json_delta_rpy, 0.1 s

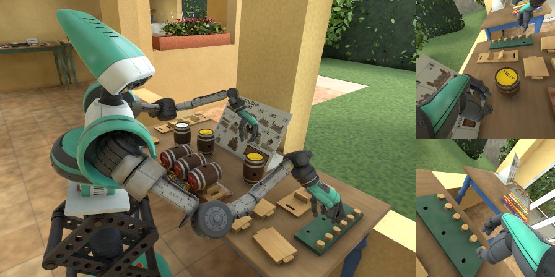R 664 -372 104, 7 -5 -100, 63 -78 8, 38, tips 15 20 125, 23 73 125, 6 73 125, -10 40 66, -21 39 60. L 623 110 162, -23 -15 -96, -79 61 9, 16, tips 15 -31 124, 24 -62 125, 6 -62 125, -10 -40 66, -21 -39 60. Base. Camera 60 -865 712, 32 84 -44, 94 -35 2

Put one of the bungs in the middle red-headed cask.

{"right": {"position": {"x": 3.6, "y": -3.5, "z": -3.7}, "rotation": {"roll": 0.7, "pitch": 0.7, "yaw": -3.7}}}
